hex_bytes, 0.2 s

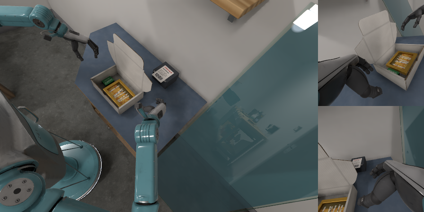R 49 589 310, -39 64 66, 90 12 42, 74, tips 15 2 124, 21 91 125, 4 91 126. L -274 603 563, 22 94 -28, -92 10 -38, 55, tips 15 -12 124, 21 -82 126, 4 -82 125. Base. Camera 735, 14 88 45, 99 -16 0

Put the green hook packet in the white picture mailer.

80080080080080080039B8008008008008008008008008009826F88E27D666C61830780083A8018007C98018007C7801800800800
